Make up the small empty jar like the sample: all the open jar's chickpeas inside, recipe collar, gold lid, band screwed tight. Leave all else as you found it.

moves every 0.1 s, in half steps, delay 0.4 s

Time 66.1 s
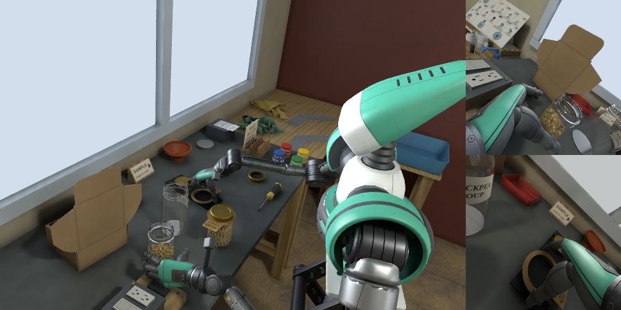C529 R491712540499600501409499542094t515491624i524598625m506603625r490540566l478539560e598675540 L472695441473538589595500530096t515512623i521394624m504394625r487393622l472396602e568681345

Ri499494502
Ri500492501m500496500r500500497l501500497
Rr500500497l501500498
Rl500500498 L500498500
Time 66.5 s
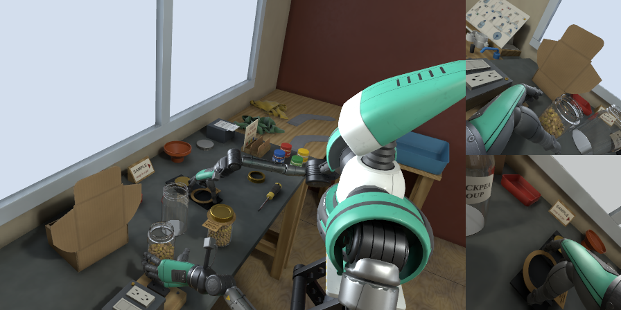C529 R491712540499600501409499542090t515494625i524598625m506600625r490540565l479539559e598675540 L472695441473538589595500530096t515512623i521394624m504394625r487393622l472396602e568681345

R502496500i499494501r500500497l500500498 L502486500500498500500
R502490500 L504470502500494500500
R500476500r500501497l500501498 L508446503500486500500
R500464500 L515430506500480500500
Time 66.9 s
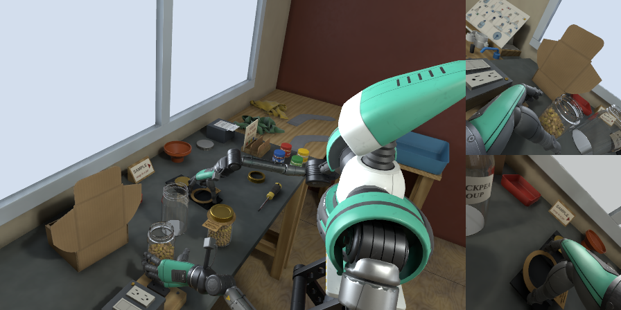C529 R491712540499600501409499542089t515494625i524597625m506599625r490540561l479540555e598675540 L472695441473538589595500530096t515512623i521394624m504394625r487393622l472396602e568681345

R505448495500498500500e498482516 L527432509500470500500e528532551
R511434491500494500500r500501499l500501498 L536450512500462500500
R520424482500488500500 L542490513500458500500
R527418473500482500500 L540530513500458500500
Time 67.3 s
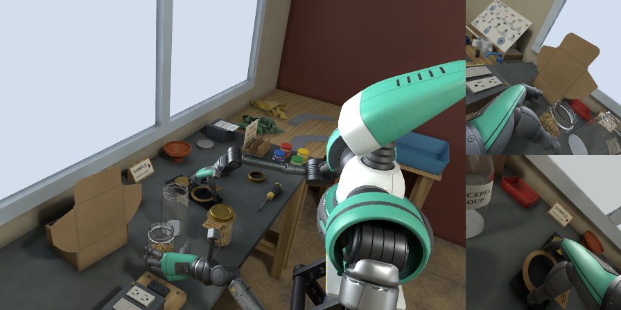C529 R492709539499600501409499542089t515494625i524597625m506599625r490540558l479540553e598674540 L473687441466538586593500536096t515512623i521394624m504394625r487393622l472396602e569683346

R534412460500478500500r499501499 L532560512500464500500e571518570
R534412450500474500500 L523572511500474500500e538506536
R529414440500472498500 L515562506500484500500e509500505
R522416431500470498500 L506542503500492500500e500500498
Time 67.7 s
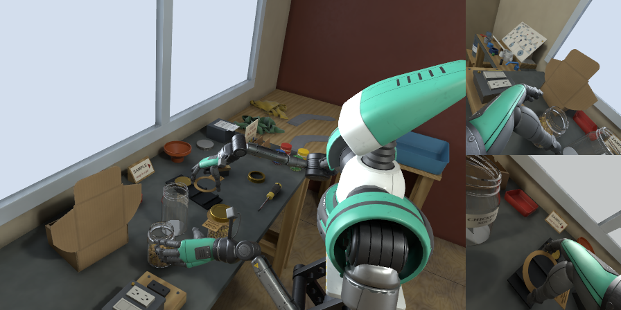C529 R495694537498600501407498537089t515494625i524597625m506599625r490541557l478541551e598670544 L480681443445538574580500560096t515512623i521394624m504394625r487393622l472396602e578690360

R515418424498470498500 L500520500
R509426420498470498500
R502432415500468500500 L500500500
R494436410500468500500
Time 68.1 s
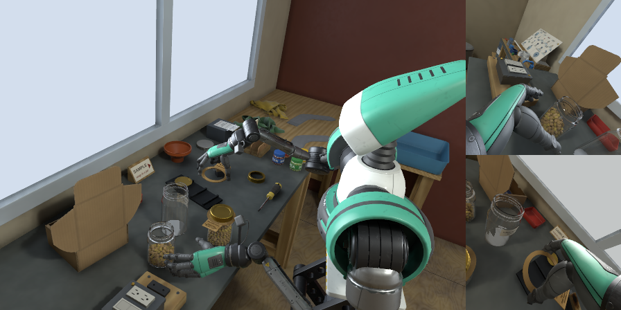C529 R501676526498600501402498519089t515494625i524597625m506599625r490542556l478541551e598666548 L483693444432537563568500573096t515512623i521394624m504394625r487393622l472396602e588693369

R487442405498468500500 L500500500
R479450404498468500500
R473460403500468500500
R466466401500466500500
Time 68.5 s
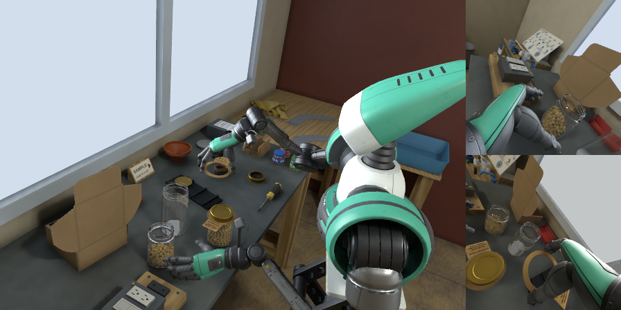C529 R503661508498600501400498496089t515494625i524597625m506599625r490542556l478541551e587663547 L483695444432537563568500573096t515512623i521394624m504394625r487393622l472396602e588693369

R460476402498466500500
R453486405498466500500
R445498408498466500500
R439508410500466500500
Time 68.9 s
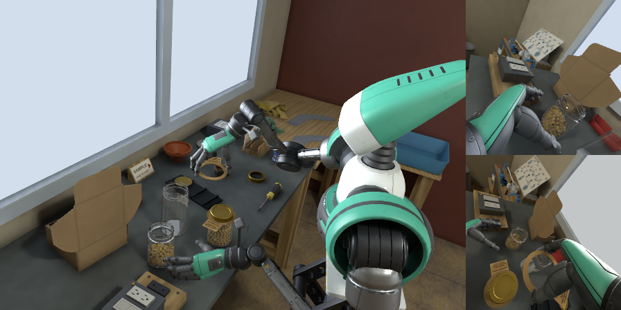C529 R498651488499600501404499472089t515494625i524597625m506599625r490542556l478541551e569660539 L483695444432538563568500573096t515512623i521394624m504394625r487393622l472396602e588693369

R434522419498464502500
R429534428498464502500
R427548440498466502500e471484455
R424560450498466502500e474476463
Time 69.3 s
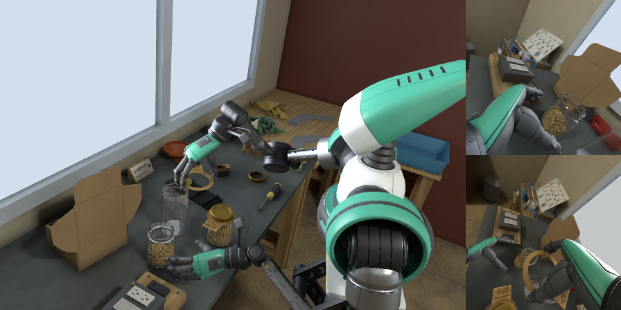C529 R487649467500600500414500449089t515494625i524597625m506599625r490542556l478541551e555655527 L483695444432538563568500573096t515512623i521394624m504394625r487393622l472396602e588693369

R424570467498468502500e477482462
R427576480498470502500
R437574491498474502500
R445564498498478502500
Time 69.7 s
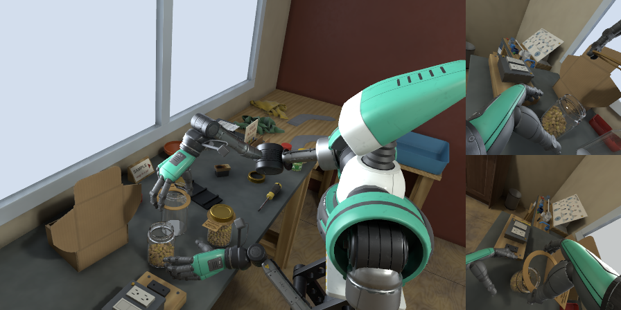C529 R472657452500600500430500428089t515494625i524597625m506599625r490542556l478541551e546651516 L483695444432538563568500573096t515512623i521394624m504394625r487393622l472396602e588693369

R460550503498484502500
R476534505498492502500
R489518505
R496506502500500500500
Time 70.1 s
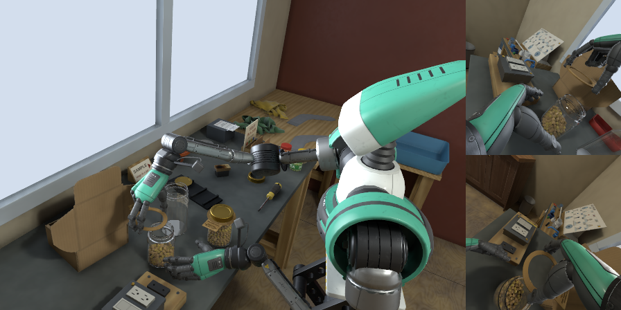C529 R458671448500600500448500415089t515494625i524597625m506599625r490542556l478541551e541647506 L483695444432538563568500573096t515512623i521394624m504394625r487393622l472396602e588693369

R500500502500500500500
hold
hold
R505502507497500492500
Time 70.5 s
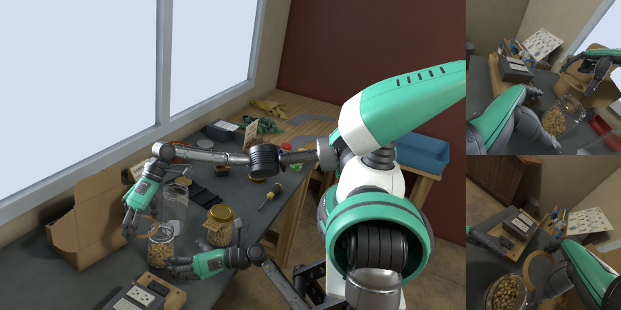C529 R454678448499600499453499412089t515494625i524597625m506599625r490542556l478541551e539645501 L483695444432538563568500573096t515512623i521394624m504394625r487393622l472396602e588693369

R512502515492500485500
R519502522489500477500
R524504529486500469500
R526504533484500466500
